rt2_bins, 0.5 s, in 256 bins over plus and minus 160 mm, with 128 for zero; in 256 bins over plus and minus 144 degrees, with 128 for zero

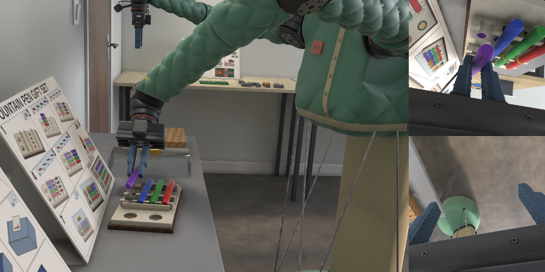R 551 -633 305, 0 0 -100, -34 -94 0, 110. L 795 159 72, 33 62 -71, -89 46 0, 14. Camera 1089 1123 422, -42 -87 -25, -91 42 5

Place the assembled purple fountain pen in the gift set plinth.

0 128 128 128 128 128 128 0 129 128 107 128 128 128 255
